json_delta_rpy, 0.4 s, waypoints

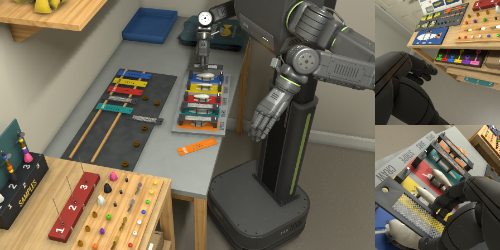R 132 -317 909, 0 2 -100, 61 80 1, 34, tips 13 15 104, 20 61 105, 5 62 105, -8 35 47, -18 35 43. L 379 390 1207, 0 0 -100, -99 -17 0, 81, tips 13 10 103, 18 -89 104, 3 -90 105, -11 -90 102, -24 -88 86. Base. Camera 958 1016 1963, -35 -65 -67, -87 49 -2

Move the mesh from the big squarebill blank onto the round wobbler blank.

{"right": {"position": {"x": 66.8, "y": 47.3, "z": 6.2}, "rotation": {"roll": 0.1, "pitch": -0.7, "yaw": -0.6}, "grip": 0.24, "thumb": {"thumb_x": 0.9, "thumb_y": 11.5, "thumb_z": -1.9}, "index": {"index_x": -0.7, "index_y": -5.8, "index_z": -0.9}, "middle": {"middle_x": -0.1, "middle_y": -5.6, "middle_z": -1.4}, "ring": {"ring_x": -0.1, "ring_y": -0.3, "ring_z": 0.3}, "little": {"little_x": 0.3, "little_y": -0.4, "little_z": 0.7}}, "left": {"position": {"x": -0.3, "y": 0.6, "z": -0.1}, "rotation": {"roll": 0.0, "pitch": 0.1, "yaw": 0.0}}, "base": {"forward": 0.0, "left": -0.2, "turn_left": 0.0}}
